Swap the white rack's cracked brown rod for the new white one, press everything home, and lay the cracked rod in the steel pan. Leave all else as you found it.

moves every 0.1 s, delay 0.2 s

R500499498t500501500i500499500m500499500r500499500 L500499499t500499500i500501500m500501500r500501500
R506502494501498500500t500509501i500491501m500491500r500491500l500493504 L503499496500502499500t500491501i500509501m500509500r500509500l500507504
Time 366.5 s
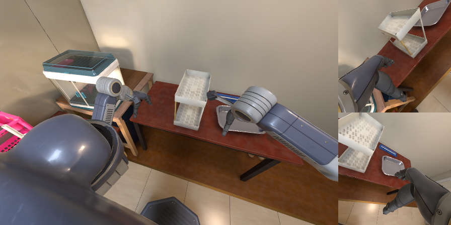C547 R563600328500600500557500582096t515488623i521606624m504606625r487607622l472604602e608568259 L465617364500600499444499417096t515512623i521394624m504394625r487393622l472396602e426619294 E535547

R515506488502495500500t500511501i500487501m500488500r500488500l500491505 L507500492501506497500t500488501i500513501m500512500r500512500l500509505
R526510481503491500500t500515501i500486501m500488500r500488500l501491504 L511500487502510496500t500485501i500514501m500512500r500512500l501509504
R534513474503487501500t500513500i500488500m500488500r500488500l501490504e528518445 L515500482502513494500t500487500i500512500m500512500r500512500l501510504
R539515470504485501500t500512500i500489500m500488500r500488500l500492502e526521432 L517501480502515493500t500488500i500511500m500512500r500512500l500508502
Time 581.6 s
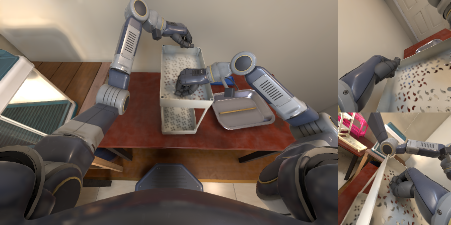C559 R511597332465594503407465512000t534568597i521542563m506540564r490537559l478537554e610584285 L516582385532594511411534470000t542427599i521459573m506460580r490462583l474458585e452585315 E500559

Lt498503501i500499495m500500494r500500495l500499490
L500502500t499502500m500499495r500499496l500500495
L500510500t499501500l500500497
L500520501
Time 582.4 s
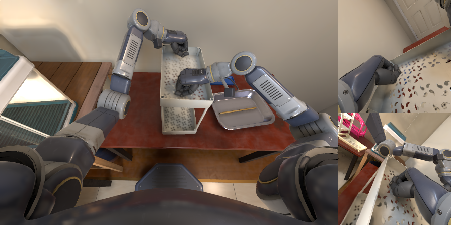C559 R511597332465594503407465512000t534568597i521542563m506540564r490537559l478537554e610584285 L516592385532594511411534470000t535435602i521458564m506460564r491463559l478463555e451591313 E500559

L500516500
L499511500
R498515499 L499511500t499501500
R497516499 L498513500
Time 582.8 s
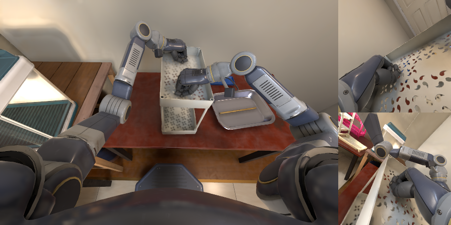C559 R511597332465594503407465512000t534568597i521542563m506540564r490537559l478537554e611584285 L516599385533594511411535470000t535433601i521458564m506460564r491463559l478463555e451594311 E500559

R496516498t498486511 L496515500t499503503
R496516498i500500501 L495516499t499504504
R495516498 L493517499t498506505
R495516498t499486511 L493518499
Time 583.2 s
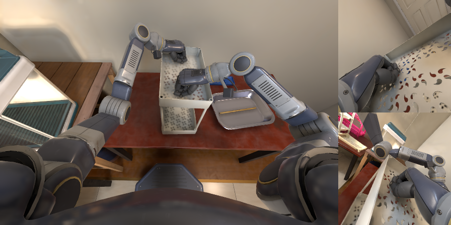C559 R510597332465594503407465512000t533568597i521542563m506540564r490537559l478537554e610585286 L515599385534593511412536470000t535430597i521457564m506460564r491463559l478463555e451595311 E500559

L494518499
hold
L496518500500500502500t497509508
Lt497510509
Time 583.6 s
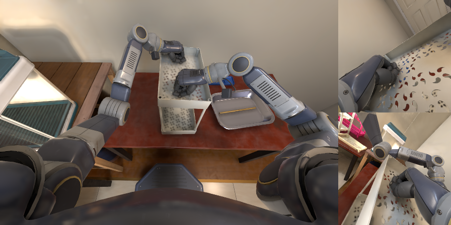C559 R509597332465594503407465512000t534568597i520542563m506540564r490537559l478537554e610585287 L514600385534593511412536469000t535429596i521457564m506460564r491463559l478463555e450596310 E500559

Lt497511510
Lt497512510i499500500
Lt497514511
Rt499486510 L497518501t496515511
R498517502 L497520504t496516512
R498519505 L497523507t496517513
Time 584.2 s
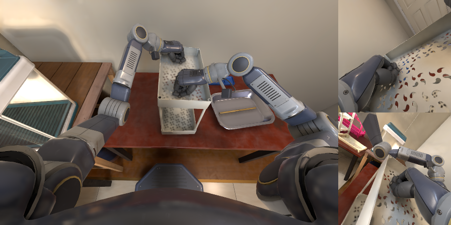C559 R509597332465594503407465512000t533568597i520542563m506540564r490537559l478537554e610585287 L514599385534593512412536469000t535430596i520457563m506460564r491463559l478463555e450596310 E500559

R499520497t500486511 L496526499t496517514
R500515488t500488510 L498523489t495517513
R500515496t500489509 L499524497
R500516512t500490508 L499524513t496517513
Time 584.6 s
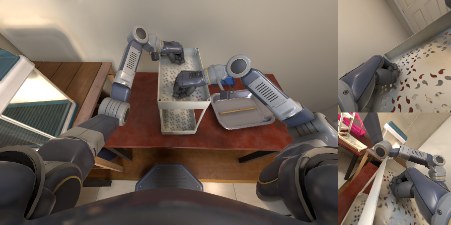C559 R509600330465594504407465512000t533566599i520542563m506540564r490537559l478537554e610586285 L514601383534593512412536469000t534432598i520457563m506460564r491463559l478463555e450598309 E500559

R500516507t500491507 L499525507t496517513
R500518491t500491508 L498526492t496517513
R500519496 L498528497
R500519512 L499529513
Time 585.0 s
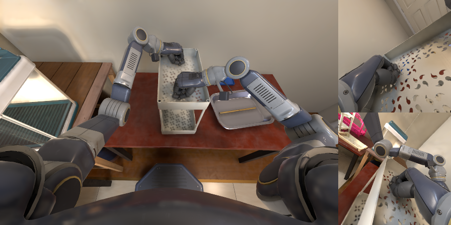C559 R509601331465594504407465512000t534568597i521543563m506540564r490537559l478537554e610588285 L513602384534593512412536469000t534432599i520457563m506460564r491463559l478463555e450598309 E500559

R500519506t500489509 L500529507
R500520491 L500529492i500501500
R499520497 L499530498t495518513
R498521511t499487510 L499530512
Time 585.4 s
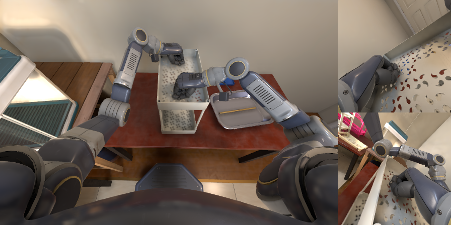C559 R509602331465593504407464513000t534570597i521543563m506540564r490537559l478537554e609589285 L513602384535593512412537469000t533431599i520457563m506460564r491463559l478463555e450598310 E500559

R499520506 L499530506
R500520492t498487511 L500530492t495518512
R499521498t497486511 L500531498i501501500
R498521512t498486511 L499531513
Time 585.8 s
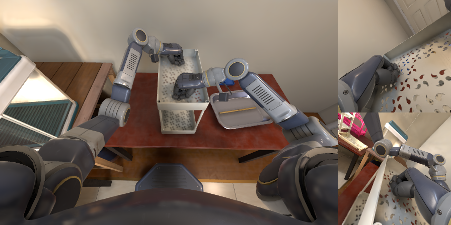C559 R509602331465593504407464513000t534570596i521543563m506540564r490537559l478537554e609590285 L513602385535593512412537469000t533431598i520457563m506460564r491463559l478463555e450599310 E500559

R499521506 L499530506
R500521493t497486512 L499530492
R499521499t496485512 L500530499
R499522512 L500531512t497518513
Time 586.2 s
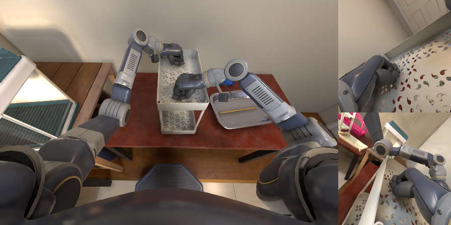C558 R509603331464593504407464513000t534570595i521543563m506540564r490537559l478537554e608591285 L513603385535593512412537469000t533432597i521458563m506460564r491463559l478463555e450599310 E500559

R499522507t497484513i500499500 L499531506
R499522494 L499531493
R500522500t495484513 L500531499t495517513
R499522512t496483513 L500532512t497517513
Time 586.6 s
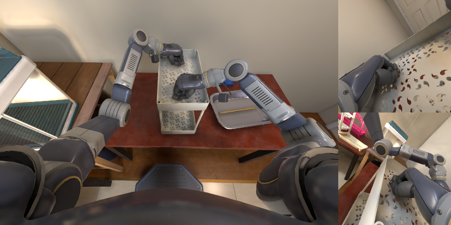C558 R509603331464593504408464513000t534570596i521543563m506540564r490537559l478537554e608591285 L513603385535593512412537469000t533432597i521458563m506460564r491463559l478463555e450599310 E500559

R500522507 L500532506
R500522494 L500531492
R500522500t495483514 L500532498
R500522513t495482514 L500532512
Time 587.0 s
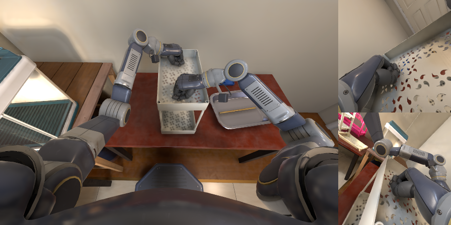C558 R509603331464593504408464513000t534570595i521543563m506540564r490537559l478537554e608592285 L513603385535593513412537469000t533431597i521458563m506460564r491463559l478463555e450599310 E500559

R500522512i499500500 L500532510
R500521504 L500531501t495516513
R501521500 L500531498
Rt494482515i500500499
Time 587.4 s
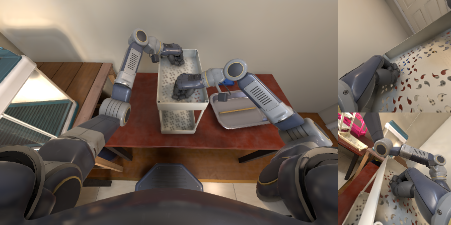C558 R509603333465593503407465512000t535570596i520543563m506540564r490537559l478537554e607592286 L513603387535593512412537469000t534432597i521458563m506460564r491463559l478463555e451597311 E500559

Rt494481515
Lt496516512
Ri500500499
R499522506 L499531504
R498522510t494480515 L497532507
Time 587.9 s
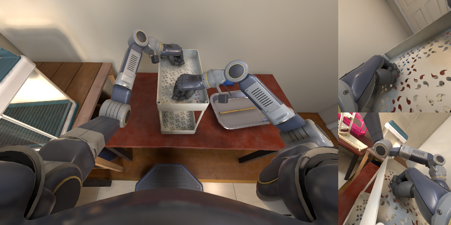C558 R509603332465593503407464512000t534570596i520543562m506540564r490537559l478537554e607592285 L513603386535593512412537469000t534431596i521458563m506460564r491463559l478463555e451598310 E500559

R502522501i500500499 L500532499
R505522491 L504532488
R502522500i500500499 L501532498t495516513
R497523516t495480515i499500498 L496533513t497517513i500500501
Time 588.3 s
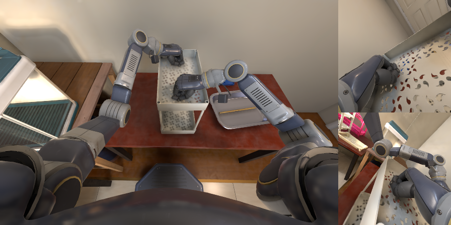C559 R509603330464593504408464513000t533570596i520544562m506540564r490537559l478537554e608593284 L514603385535593513413537469000t533431597i521457563m506460564r491463559l478463555e451599309 E500559

R499522509t495480515 L499532506
R505522493 L504532491
R502522500i500501499 L501532497
R497522516t496480516 L496533513i499500500
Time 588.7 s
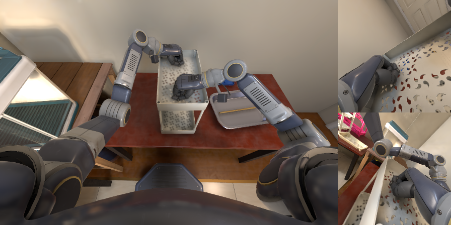C558 R509603331464593504407464513000t532569597i520545560m506540564r490537559l478537554e607593284 L514603385535593513412537469000t533431597i521457563m506460564r491463559l478463555e451599309 E500559

R500522509 L499533506
R505522493 L504532490
R502522500t495480515 L501532496
R497522516t497478516i499499499 L496533512
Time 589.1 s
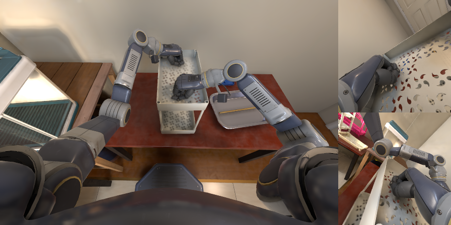C558 R509603331464593504407464513000t532570598i520546560m506540564r490537559l478537554e607594284 L514603385535593513412537469000t533431597i520457562m506460564r491463559l478463555e451599309 E500559

R499522509 L499533506
R505522493t495479515 L504532490
R503522499 L501532497i500500499
R497522516t498477516i500500499 L496533513
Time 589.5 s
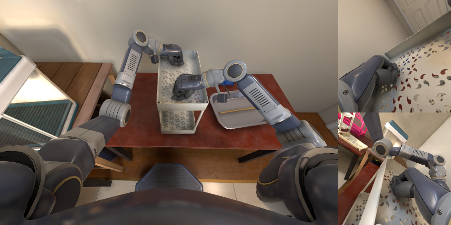C558 R509603331464593504407464513000t532570598i519545559m506540564r490537559l478537554e606595284 L514603385535593513412537469000t533431597i520457562m506460564r491463559l478463555e451599309 E500559

R499522509t498477516 L499532506t497517513i500500499
R505523493 L504532490i500501500
R502522499t497478515 L501532497
R497522516t499476515 L496533513
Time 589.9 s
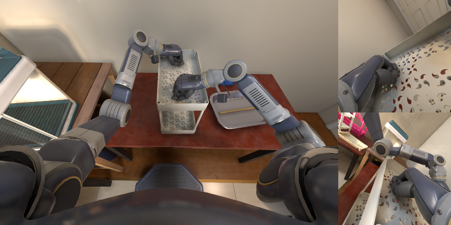C558 R509604331464593504407464513000t532570598i519546558m506540564r490537559l478537554e606596284 L514604385535593513412537469000t533431597i520456562m506460564r491463559l478463555e451599309 E500559

R499522509t499476515 L499532506
R505522492 L504532490i500499499
R502522499 L501532497
R497522516 L496533513t497517514i499500500
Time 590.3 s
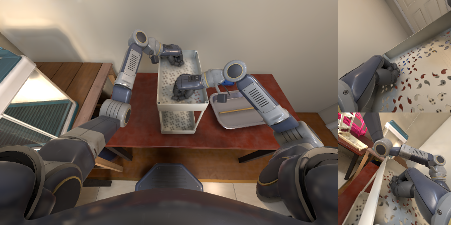C558 R509604331464593504407464513000t532570597i519545558m506540564r490537559l478537554e606596284 L514604385535593513412537469000t533431597i520456561m506460564r491463559l478463555e451599309 E500559

R499522509t499476516 L499532506t497517514i500501500
R505522492 L504532490i500501500
R502522499t497477515i500500501 L502532497t495517514i500501500
R496522516 L497532513t497518514
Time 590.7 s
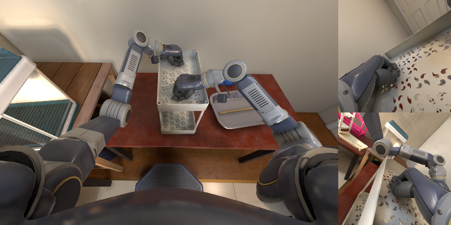C558 R509604331465593504407464513000t532569598i519545558m506540564r490537559l478537554e605597284 L514604385535593513412537469000t533430597i520456561m506460564r491463559l478463555e451599309 E500559

R497522515t499476516 L497532512
R501522504t497478515 L500531502i500500499
R503522500t495479514i501499500 L501531498
R502522501 L501531499t495519514
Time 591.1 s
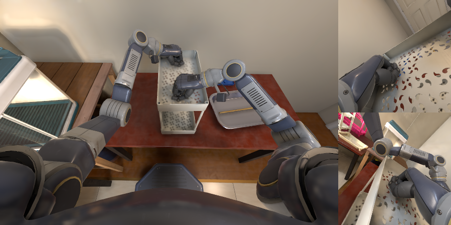C558 R508604333465594503407465512000t535567598i519545559m506540564r490537559l478537554e604597286 L513604387535593512412537469000t535430597i520456561m506460564r491463559l478463555e451598311 E500559

Rt496478514 Lt495519515
Ri500500501
Rt496478515
R499522507 L498532504t495520515
R498522510t497479515 L497532507
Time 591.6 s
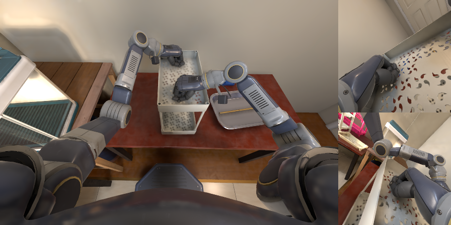C558 R509604331465594503407465512000t534568597i520545559m506540564r490537559l478537554e604597285 L513604386535593512412537469000t534430597i520456561m506460564r491463559l478463555e451599310 E500559

R502522503 L501532500
R507522492 L505533490
R502522501 L501533498t496521515
R495522516 L495533512t497521516
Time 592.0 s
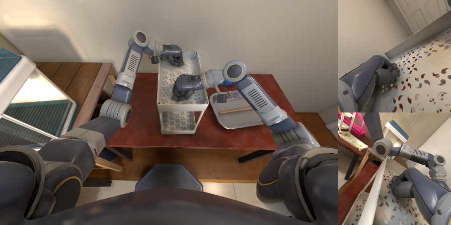C558 R509604331465593504407464512000t533569596i520545559m506540564r490537559l478537554e605598283 L514604386535593512412537469000t533430597i520456561m506460564r491463559l478463555e451600309 E500559

R499522509 L498533506
R506522493t496480514 L504533491t495521516
R502522500t496480514 L502533497t495522516
R495522515t498479515 L496533512t497522516i499500500
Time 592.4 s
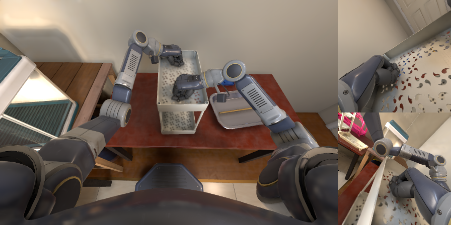C558 R509604332465593503407464512000t534569596i520545559m506540564r490537559l478537554e604598284 L513604386535593512412537469000t533431598i520456561m506460564r491463559l478463555e451600310 E500559

R499522509 L498533506t498522516
R506522494t496481514 L504533491t496522516
R502522500 L501533497t496523516i500501499
R495522515 L495533512
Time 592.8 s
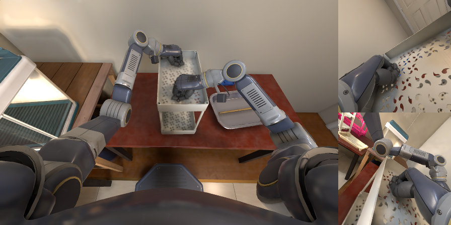C558 R509604332465593503407464512000t534569596i520545559m506540564r490537559l478537554e603599284 L513604386535593512412537469000t534431598i519456561m506460564r491463559l478463555e451600310 E500559

R499522508 L498533506
R506522493t496481514 L504532491
R502522500t496481515 L502532497t496524516
R495522515 L495533512
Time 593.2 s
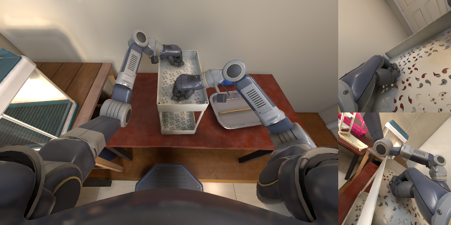C558 R509604332465593504407464512000t534569596i520545559m506540564r490537559l478537554e603599284 L513604386535593512412537469000t533431598i519456560m506460564r491463559l478463555e451600309 E500559

R496522514 L496533511t499525516
R500522504 L499532501
R502522500 L501533497
hold
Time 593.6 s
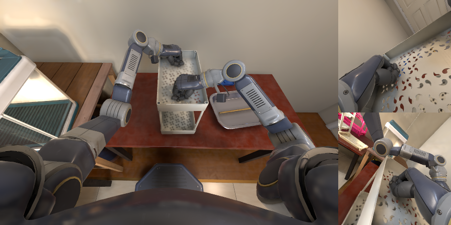C558 R508604333465594503407465512000t535569596i520545559m506540564r490537559l478537554e602599286 L513604388534593512412537469000t535431598i519456560m506460564r491463559l478463555e451598311 E500559

hold
Lt498525516
hold
R499522506 L498532503
R498522509 L497532506t498525515
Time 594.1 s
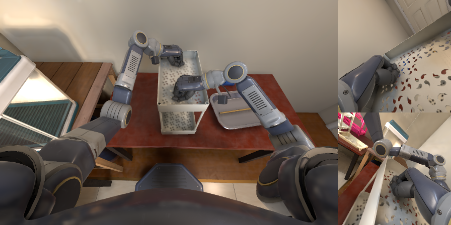C558 R509604331465594503407465512000t534569596i520545559m506540564r490537559l478537554e603599284 L513604386535593512412537469000t533431598i519456560m506460564r491463559l478463555e451599310 E500559

R502522502 L501532499t498525515i501501501
R506522493 L505533489t498525515
R502522501 L501533497
R495522514i500500499 L495533511i500500501
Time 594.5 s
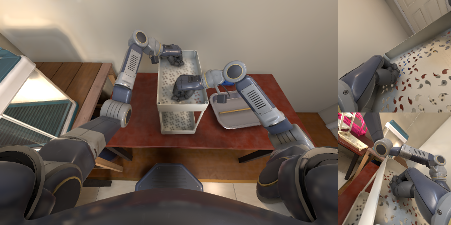C558 R509604331464593504407464512000t533570596i520545559m506540564r490537559l478537554e603600283 L514604386535593512412537469000t533432598i520457560m506460564r491463559l478463555e451600309 E500559

R498522508t497479515 L498532505t500524515
R505522494 L504532491
R502522500 L501533497
R495522514 L495533511
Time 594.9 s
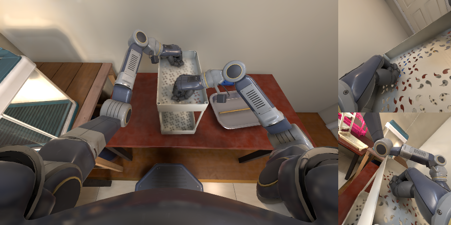C558 R509604331464593503407464512000t534570596i520545559m506540564r490537559l478537554e602601283 L513604386534593512412537469000t534432597i520457560m506460564r491463559l478463555e451599309 E500559

R499522509t497479516 L498533505
R506523495 L504533491t498523515
R502522501t496480516 L502533496t497523515
R495522515t497478516 L496534511t499523515
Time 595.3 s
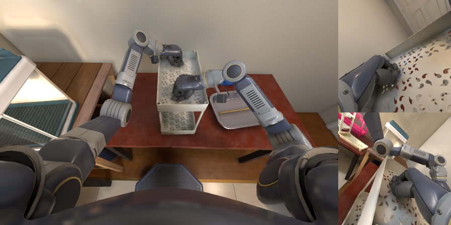C558 R509604332464593503407464512000t534570596i520545558m506540564r490537559l478537554e602601283 L513604386535593512412537469000t534432597i520457560m506460564r491463559l478463555e451599310 E500559

R496522514t497478516 L496533510t500522515
R501523504 L499533501t498522515
R502523501t495479515 L501533498
R502522502 Lt497521515
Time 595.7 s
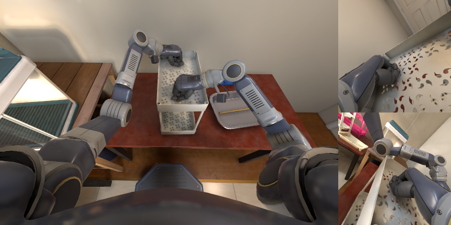C558 R508604333464593503407464512000t535569597i520545558m506540564r490537559l478537554e601601285 L513604387534593512412536469000t535432596i520457560m506460564r491463559l478463555e451598311 E500559

Rt496478516i500500501 Lt497521515
hold
Rt496477516 L500532500
R500514503i500499500 L500525500t497520515
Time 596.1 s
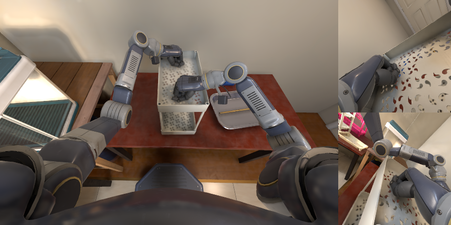C558 R509604331465593503407464512000t534570596i520545559m506540564r490537559l478537554e601601284 L513604386535593512412537469000t534432596i520457560m506460564r491463559l478463555e452599310 E500559

R500504502 L500515501
R500492502t496477515 L500504501
R501480501t497481512i500500501e504487508 L500492500
R500466499t498485508i500499503e505479514 L498478500t498516510i500501501
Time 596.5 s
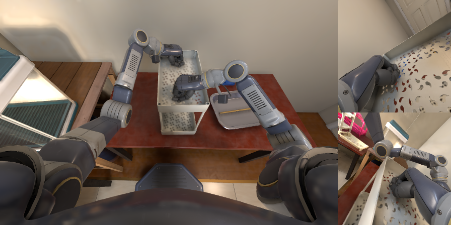C559 R509601330467594503407466512000t531558606i520544559m506540564r490537559l478537554e601599284 L514603384533594511411535469000t533436601i520457560m506460564r491463559l478463555e452597309 E500559

R500453497t503506498e505473518 L498463498t499508505i500501502
R512454493501501503500t505514493i500499502e509480505 L494452494502500499500t502491496
R527463491502504506500t504515492i500499502e514495486 L489452489501500498500t503485492
R541477489502506508500t502510494e516511467 L478465480501500495500t503486492
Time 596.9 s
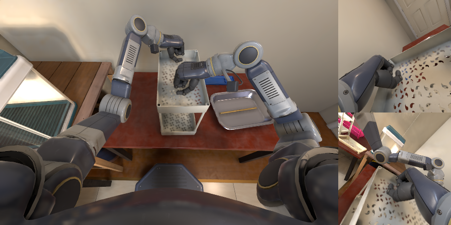C559 R511584328465594504407465512000t533553610i520543561m506540564r490537559l478537554e605589289 L513589383532594512411534469000t532449610i520458562m506460564r491463559l478463555e452591311 E500559

R549487488502506509500t500507496e514522456 L467480471502500493500
R550492488502507510500t500505497i500499501e508526453 L459491467503500492500
R548494488501507510500e502525456 L457494465503501491500
R540495490501505508500e499518467 L457495465502501492500
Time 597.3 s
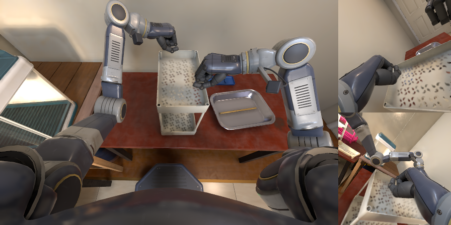C559 R530576324453588512415452520000t534564603i520542563m506540564r490537559l478537554e610596272 L500577373541590515415543470000t535436603i520458562m506460564r491463559l478463555e445597308 E500559

R529497492501503505500t500501499 L459496466502500492500
R516499495500502503500 L467497473501500493500
L476498480500501495500
R501501500 L486499488500501498500
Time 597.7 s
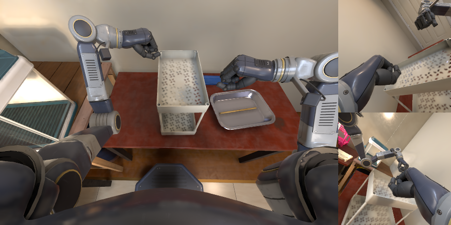C559 R543574321446583516421444524000t534565603i520542563m506540564r490537559l478537554e610602261 L484575359551584519421554472000t535436603i520458562m506460564r491463559l478463555e439607300 E500559

R500501500
hold
hold
hold
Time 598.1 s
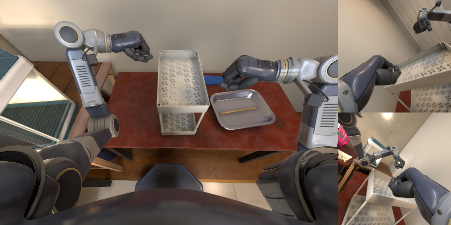C559 R544574322446583516421444524000t534565603i520542563m506540564r490537559l478537554e610602261 L480574356553583518422556472000t535436603i520458562m506460564r491463559l478463555e438608299 E500559

hold
hold
R500501499
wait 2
R499500499
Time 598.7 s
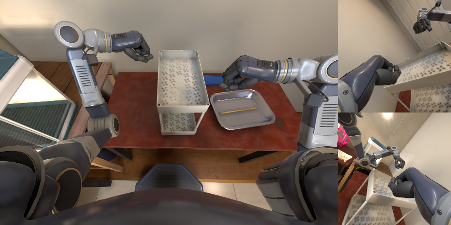C559 R544574322446583516421444524000t534565603i520542563m506540564r490537559l478537554e610603261 L481574356553583518422556473000t535436603i520458562m506460564r491463559l478463555e438608299 E500559

hold
hold
hold
hold
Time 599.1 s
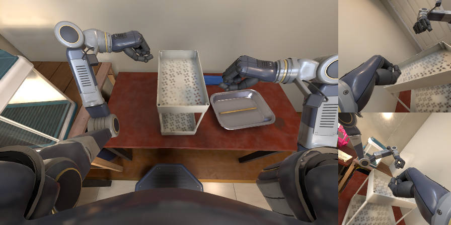C559 R544574322446583516421444524000t534565603i520542563m506540564r490537559l478537554e610603261 L481574356553583518422556472000t535436603i520458562m506460564r491463559l478463555e438608299 E500559

hold
hold
hold
hold
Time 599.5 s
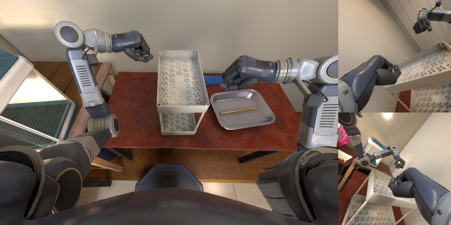C559 R544574322446583516421444524000t534565603i520542563m506540564r490537559l478537554e610603261 L481574356553583518422556472000t535436603i520458562m506460564r491463559l478463555e438608299 E500559

done
